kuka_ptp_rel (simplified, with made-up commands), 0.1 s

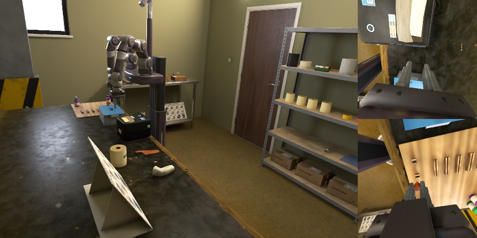R joints -12 2 76 102 -1 0 -77, 258 -148 1044, 0 0 -100, 100 -1 0, 16. L joints 35 30 36 94 2 21 -129, 358 394 1086, 0 -1 -100, 100 -4 0, 30. Torso joints 958. Base. Camera 834 2115 1622, -48 -81 -33, -87 49 5

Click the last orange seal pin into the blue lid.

R: PTP_REL {A1 -5.16, A2 3.91, A3 -4.30, A4 0.05, A5 -3.56, A6 0.18, A7 9.02}
R: GRIP(0.2)
L: PTP_REL {A1 -0.02, A2 -0.06, A3 0.03, A4 0.07, A5 -0.02, A6 -0.05, A7 0.04}
